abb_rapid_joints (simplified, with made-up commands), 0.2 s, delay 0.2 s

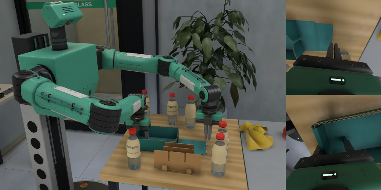R joints 84 12 -105 111 -104 77 1, 419 44 793, 3 0 -100, 98 19 3, 61. L joints 83 18 -91 62 86 -84 -41, 733 108 844, -1 -1 -100, 100 7 -1, 4. Torso joints 577. Base. Camera 950 -1062 1493, -39 85 -35, 92 40 -4
T_ROB_R: MoveAbsJ [83.8,11.7,-105.1,111.2,-103.8,77.5,1.0], v10, fine, tool0;
T_ROB_R: g_MoveTo 61.0;
T_ROB_L: MoveAbsJ [83.3,17.8,-90.9,61.9,86.2,-84.3,-41.5], v10, fine, tool0;
T_ROB_L: g_MoveTo 4.2;
Set_torso [576.8];
Set_base [0.0,0.0,0.0];

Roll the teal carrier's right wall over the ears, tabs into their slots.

T_ROB_R: MoveAbsJ [82.9,11.6,-105.5,109.9,-103.0,77.0,-0.2], v30, fine, tool0;
T_ROB_R: g_MoveTo 61.6;
T_ROB_L: MoveAbsJ [83.4,16.5,-91.1,58.5,86.5,-83.9,-37.1], v80, fine, tool0;
T_ROB_L: g_MoveTo 0.0;
Set_torso [574.8];
Set_base [0.0,0.2,0.0];
